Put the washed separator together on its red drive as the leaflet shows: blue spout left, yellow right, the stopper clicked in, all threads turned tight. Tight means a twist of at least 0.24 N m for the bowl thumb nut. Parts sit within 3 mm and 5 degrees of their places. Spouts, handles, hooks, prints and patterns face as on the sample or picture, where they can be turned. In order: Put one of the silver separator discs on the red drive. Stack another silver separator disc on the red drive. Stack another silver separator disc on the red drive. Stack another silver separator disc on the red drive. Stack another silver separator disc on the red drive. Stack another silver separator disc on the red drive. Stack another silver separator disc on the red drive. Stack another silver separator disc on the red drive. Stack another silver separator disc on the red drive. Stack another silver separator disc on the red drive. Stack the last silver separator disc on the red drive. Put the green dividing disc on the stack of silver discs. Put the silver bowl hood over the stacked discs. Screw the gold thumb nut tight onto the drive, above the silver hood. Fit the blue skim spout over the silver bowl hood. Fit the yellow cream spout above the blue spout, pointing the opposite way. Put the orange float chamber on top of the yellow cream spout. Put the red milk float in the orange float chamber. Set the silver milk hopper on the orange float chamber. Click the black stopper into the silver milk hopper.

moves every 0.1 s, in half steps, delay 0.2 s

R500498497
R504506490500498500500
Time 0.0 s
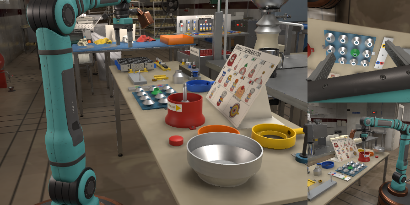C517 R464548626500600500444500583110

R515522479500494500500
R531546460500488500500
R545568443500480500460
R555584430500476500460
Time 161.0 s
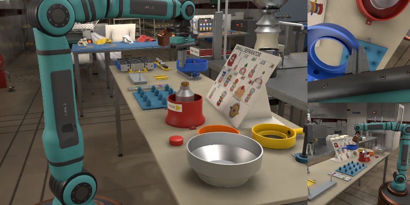C517 R529566575500600501431500428002

R482494364499464499500
R482498364497464500500
R485502364497464500500
R486522383499470501500
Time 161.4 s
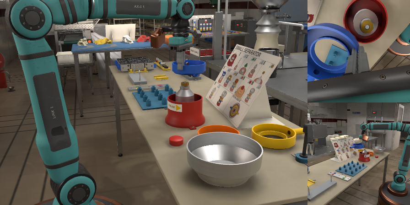C517 R526564551500600501448501415002

R491556412500478500500
R494578446499488499500
R497578475499494499500
R499556490
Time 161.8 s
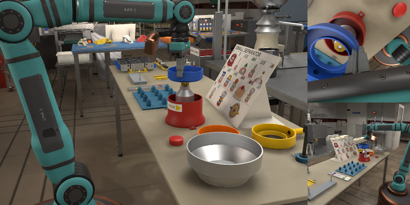C517 R524571532500600500464500407002

hold
R499508499
hold
hold
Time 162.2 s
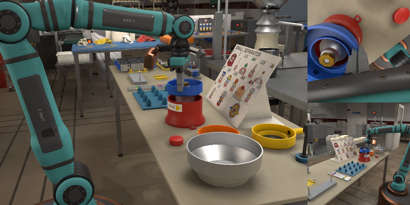C517 R524580530500600500466500406002

hold
hold
hold
R499498501
R497498503
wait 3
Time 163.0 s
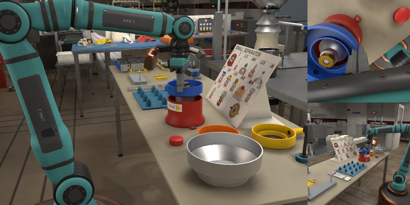C517 R524580531500600500465500406002

R499510499
R499524499
R499528499
R500524500
R499518499
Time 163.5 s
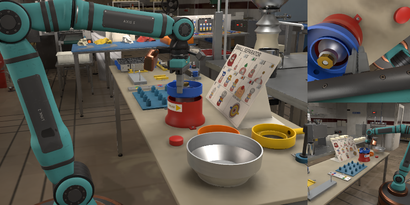C517 R524583531500600500465500406002

R499514499
R499508499
hold
hold
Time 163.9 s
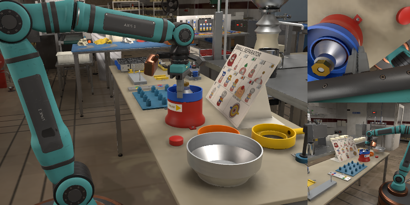C517 R524587531500600500465500406002

R499500501500500500522
hold
hold
hold
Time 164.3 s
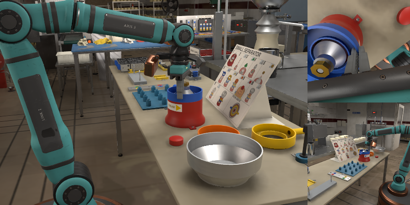C517 R524587531500600500465500406023

R499494499
R499478499
R501458496
R514432486500504500500
R532420470500510500500
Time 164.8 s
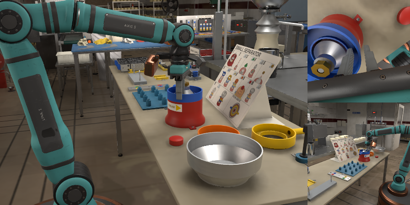C517 R524585531500600500465500406024

R559436449500518500500
R582464432500524500504
R594488419500528500500
R598496414500530500500
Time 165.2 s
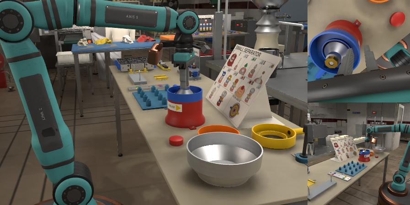C517 R531573525500600500459500409025

R600498413499530499500
R600498413499530499500
R600498413499528499500
R598498414499528499500
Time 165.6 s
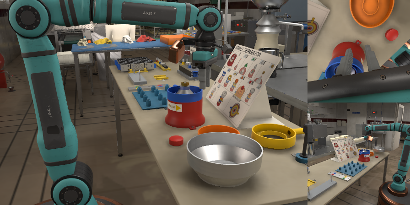C517 R549573511500600501443500418028

R600498416499528499500
R600498416499530499500
R598498414499530499500
R594498419499528499500
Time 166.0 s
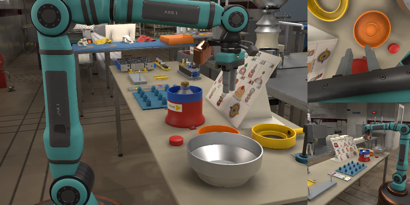C517 R567572496500600501430500429028

R577498433499522499500
R556498452499516499500
R530496473499510499500
R511496489
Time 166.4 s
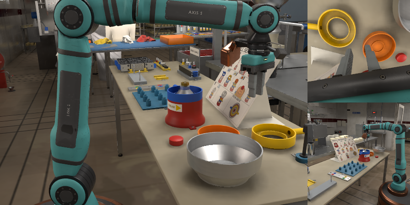C517 R583573482500600501419500441028

hold
hold
hold
hold
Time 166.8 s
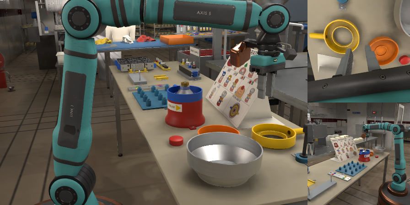C517 R586572480500600500418500443028

hold
R497496503
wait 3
R494514506500506500500
R492534511500512500500
R490568516500514500500
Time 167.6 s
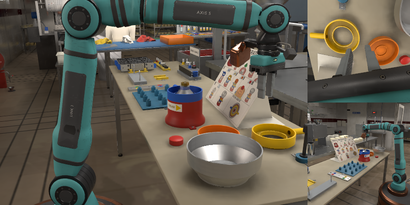C517 R586572480500600500418500443028

R490590516500514500500
R494588511
R496568504
R496536501
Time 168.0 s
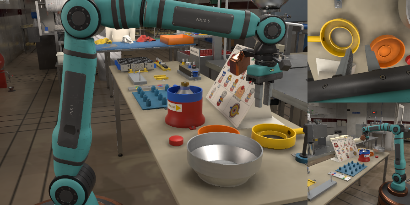C517 R584585483500600500413500450028

R497514500
hold
hold
R497510500
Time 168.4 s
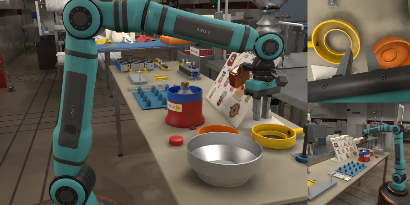C517 R584592483500600500413500451028

R497526500
R497542500
R497552500
R497556500
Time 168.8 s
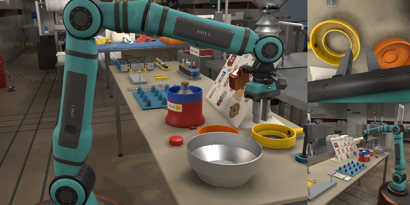C517 R584596483500600500413500451028

R497558500
R499552501
R499542501
R497524500
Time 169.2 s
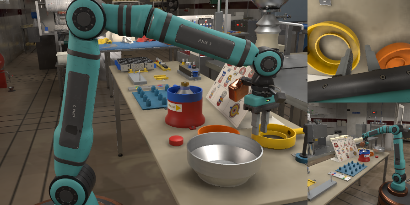C517 R584606483500600500413500451028

R497508500500502500472
R497500500
hold
hold
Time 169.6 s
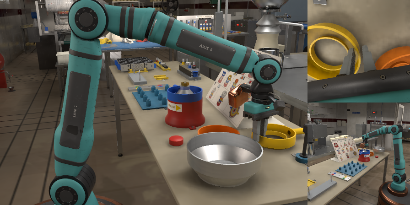C517 R584610483500600500412500452002

R497494500
R497476500
R497452500
R497414500
R499382501
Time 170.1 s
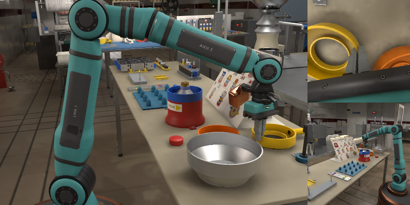C517 R584608483499600500412499452002

R499364501
R497360503
R487364513500506500500
R473372530500516500500
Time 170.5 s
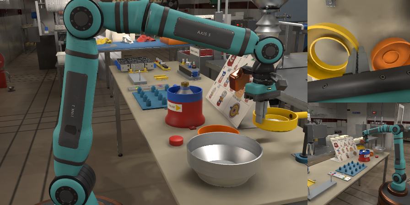C517 R584588483500600500412500452002

R451398555500532500500
R433428580500546500500
R419460597500554500500
R412480604501558499500
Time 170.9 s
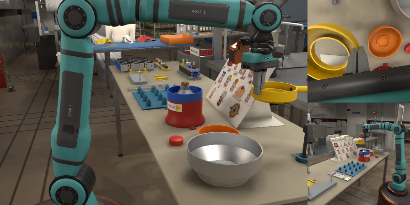C517 R579568489499600500407499463002

R409490607501560499500
R409494607501562499500
R410494608501562499500
R410496608501562499500
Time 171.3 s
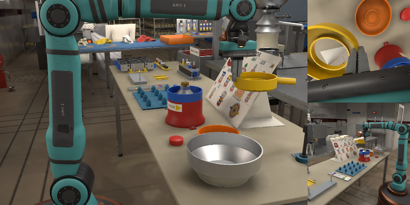C517 R564565507500600499400500498002

R410494608501562499500
R410496608501562499500
R413496608503564500500
R414498609503566500500
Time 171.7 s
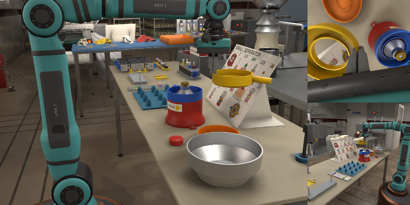C517 R549564526500600499407500536002

R417500612501568501500
R420504615500570500500
R426514612500570500500
R430524602501566499500
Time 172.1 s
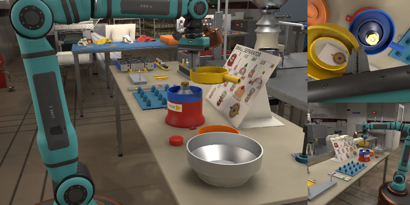C517 R534564545500600500429500570002

R451538570501546499500
R475546537
R493538510501508501500
hold
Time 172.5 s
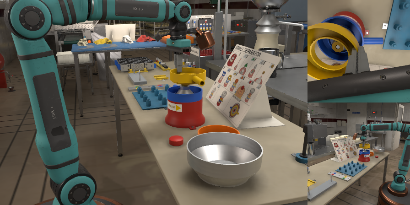C517 R523569561500600500457500590002

hold
hold
hold
hold
